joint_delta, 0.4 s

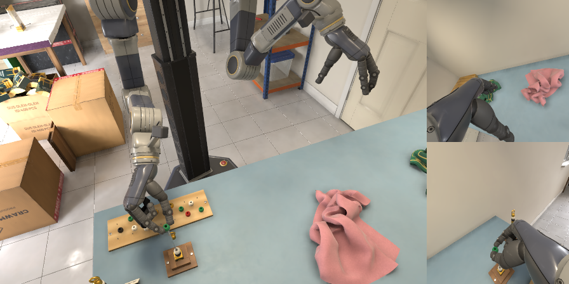R joints 39 10 -29 99 -16 -57 82, 558 -345 989, 65 20 -73, 30 -95 0, 3, tips 15 33 124, 16 58 126, 7 44 69, -10 41 61, -21 40 56. L joints -31 41 34 107 -29 -97 1, 536 200 1121, 8 -4 -100, -94 -34 -6, 96, tips 15 12 123, 21 -106 124, 4 -106 125, -13 -107 122, -28 -104 102. Torso joints 702. Base. Camera 863 -360 1485, -64 33 -69, 52 85 -8

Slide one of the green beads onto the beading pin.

R500491502483492524506497t500505499i500496499m500500500r500500500l500500500 B500500500
